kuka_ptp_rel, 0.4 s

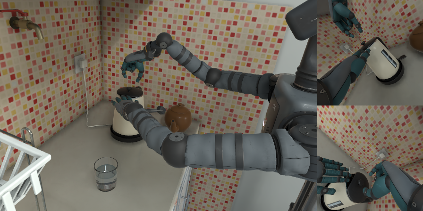R joints 76 29 -40 71 33 -84 15, 639 -236 293, 17 -18 -97, 99 4 16, 27, tips 15 18 125, 15 75 125, 6 44 74, -10 40 66, -22 39 60. L joints 76 8 -85 56 91 -23 -17, 602 -125 149, 25 -35 -90, -52 74 -43, 32, tips 56 -104 74, 26 -146 93, 6 -155 99, -18 -145 98, -39 -121 87. Torso joints 785. Camera 262 645 635, 24 -87 -44, -95 -30 8

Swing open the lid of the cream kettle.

R: PTP_REL {A1 4.18, A2 -4.26, A3 -1.74, A4 -9.48, A5 -0.53, A6 -0.82, A7 -2.86}
R: GRIP(27.1)
L: PTP_REL {A1 0.01, A2 -0.08, A3 0.00, A4 -0.10, A5 0.02, A6 -0.01, A7 -0.03}
L: GRIP(15.7)
L: SET_index({index_x 0.0, index_y 2.7, index_z 3.6})
L: SET_middle({middle_x -0.7, middle_y 2.6, middle_z 2.5})
